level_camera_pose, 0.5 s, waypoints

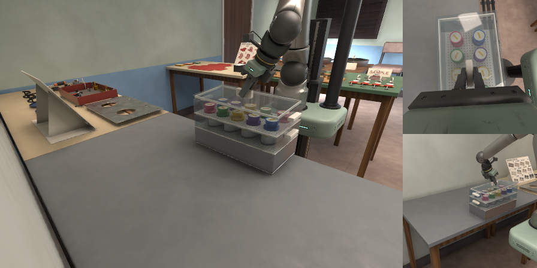R 138 189 703, -35 85 39, 69 -5 72, 16. Base. Camera 405, -2 43 90, 100 4 0
R534547426465585539569495572016 B500500500

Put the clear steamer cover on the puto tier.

R535550426464587534569500572010
